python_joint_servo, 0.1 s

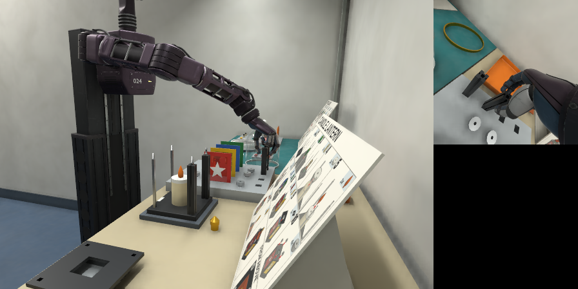R joints 82 2 -111 68 52 -51 73, 584 104 81, 0 0 -100, 97 26 0, 29, tips 12 19 105, 20 60 105, 5 60 105, -9 34 55, -18 32 50. Torso joints 731. Base. Camera 920 -757 287, -51 83 -20, 85 53 2
arm.servo_j([1.432, 0.031, -1.931, 1.192, 0.902, -0.883, 1.282])
arm.gripper.move(0.029)
arm.move_thumb(0.012, 0.019, 0.105)
arm.move_index(0.020, 0.060, 0.105)
arm.move_middle(0.005, 0.060, 0.105)
arm.move_ring(-0.009, 0.034, 0.055)
arm.move_little(-0.018, 0.032, 0.050)
torso.move(0.731)
base.move(0.000, 0.000, 0.000)

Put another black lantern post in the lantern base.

arm.servo_j([1.432, 0.032, -1.931, 1.193, 0.902, -0.883, 1.282])
arm.gripper.move(0.018)
arm.move_thumb(0.012, 0.024, 0.105)
arm.move_index(0.020, 0.054, 0.105)
arm.move_middle(0.005, 0.055, 0.105)
